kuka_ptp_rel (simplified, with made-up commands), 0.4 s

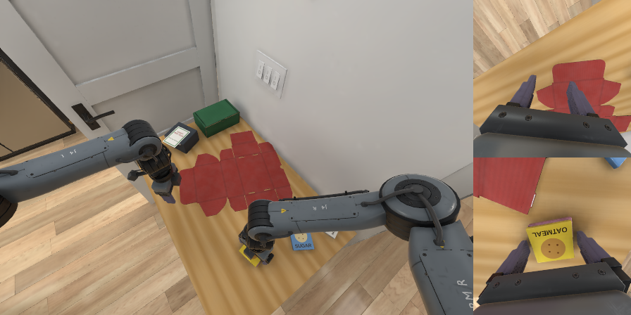R joints 85 14 -119 104 -62 -12 37, 362 -50 22, 0 0 -100, -62 -79 0, 94. L joints 90 41 -103 91 -77 0 49, 517 251 132, 0 0 -100, 100 -1 0, 62. Torso joints 509. Base. Head 4 55. Camera 232 5 771, 58 4 -82, 6 -100 0

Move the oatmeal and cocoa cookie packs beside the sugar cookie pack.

R: PTP_REL {A1 -1.01, A2 -0.24, A3 -0.52, A4 -0.99, A5 0.70, A6 -0.65, A7 -0.72}
R: GRIP(72.7)
